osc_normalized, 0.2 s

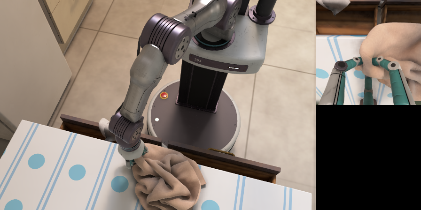R 474 -151 781, 0 0 -100, 50 87 0, 7, tips 0 -13 120, 9 5 118, -7 4 117. Camera 729 3 1639, -46 -13 -88, -26 97 -1

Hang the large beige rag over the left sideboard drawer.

[-0.003, 0.008, 0.231, 0.000, 0.000, 0.000, 0.81, 0.000, 0.020, -0.009, -0.017, -0.010, -0.013, 0.010, -0.007, -0.007]
